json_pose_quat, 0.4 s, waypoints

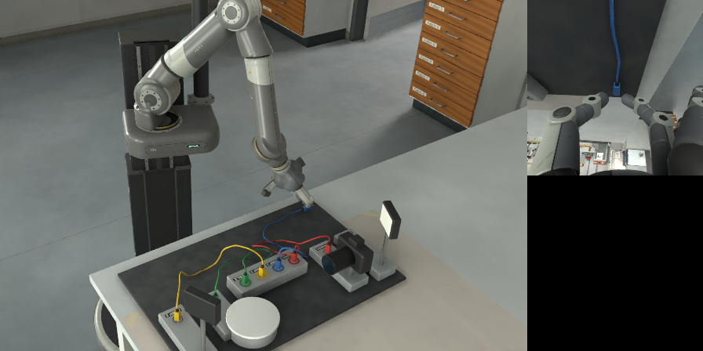R 284 430 60, -11 49 -87, -96 -28 -4, 21, tips 0 -23 176, 30 124 157, 0 21 178, -30 123 158. Base. Camera 1839 -154 1285, -79 23 -57, 25 97 4
{"arm": {"position": [0.284, 0.430, 0.060], "rotation": [0.170, -0.776, 0.575, 0.195], "gripper": 0.021, "thumb": [0.000, -0.023, 0.176], "index": [0.030, 0.124, 0.157], "middle": [0.000, 0.021, 0.178], "ring": [-0.030, 0.123, 0.158]}, "base": [0.000, 0.000, 0.000]}

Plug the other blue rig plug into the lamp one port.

{"arm": {"position": [0.277, 0.439, 0.044], "rotation": [0.167, -0.778, 0.572, 0.199], "gripper": 0.022, "thumb": [0.000, -0.024, 0.176], "index": [0.030, 0.125, 0.157], "middle": [0.000, 0.022, 0.179], "ring": [-0.030, 0.124, 0.158]}}
